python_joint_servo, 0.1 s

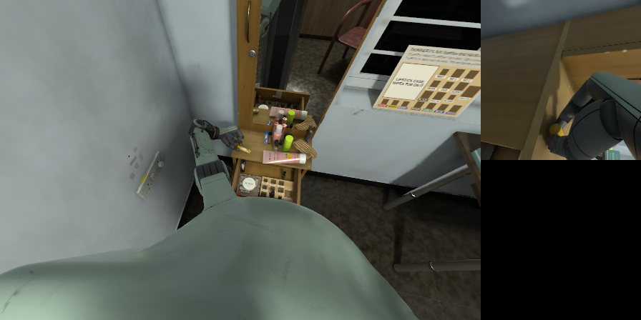R joints -34 40 35 -54 -82 47, 665 168 158, -19 -64 -74, 96 -28 0, 3, tips 20 40 149, 21 73 150, 8 52 84, -14 49 74. Torso joints 591. Base. Camera 95 17 1005, 50 13 -86, 25 -97 0
arm.servo_j([-0.587, 0.694, 0.608, -0.951, -1.433, 0.822])
arm.gripper.move(0.003)
arm.move_thumb(0.020, 0.040, 0.149)
arm.move_index(0.021, 0.073, 0.150)
arm.move_middle(0.008, 0.052, 0.084)
arm.move_ring(-0.014, 0.049, 0.074)
torso.move(0.591)
base.move(0.000, 0.000, 0.000)

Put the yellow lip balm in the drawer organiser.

arm.servo_j([-0.587, 0.694, 0.605, -0.949, -1.431, 0.822])
arm.gripper.move(0.000)
arm.move_thumb(0.021, 0.052, 0.146)
arm.move_index(0.023, 0.060, 0.147)
arm.move_middle(0.008, 0.052, 0.080)
arm.move_ring(-0.014, 0.050, 0.071)
